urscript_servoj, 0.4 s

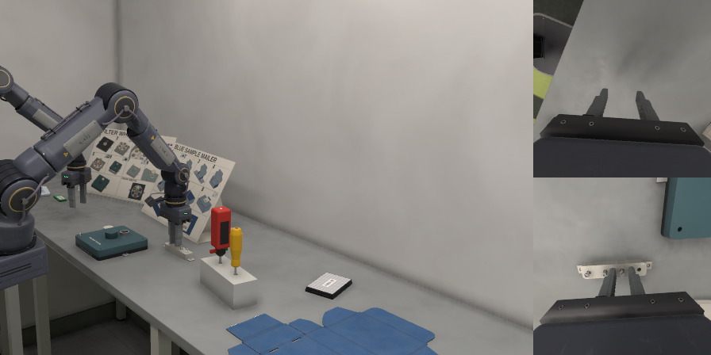R joints 5 49 -13 84 -14 43 10, 532 -314 38, 0 0 -100, 23 97 0, 22. L joints -3 49 5 88 -31 50 -47, 529 154 77, 0 0 -100, 96 27 0, 50. Torso joints 588. Base. Camera -678 -1422 651, 82 52 -24, 55 -84 4
servoj([0.0890, 0.8563, -0.2341, 1.4698, -0.2382, 0.7555, 0.1663]) # right
rq_move(205) # right
servoj([-0.0505, 0.8511, 0.0791, 1.5350, -0.5427, 0.8689, -0.8172]) # left
rq_move(138) # left
set_torso([0.588])
set_base([0.000, 0.000, 0.0000])

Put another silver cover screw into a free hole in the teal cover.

rq_move(235) # right
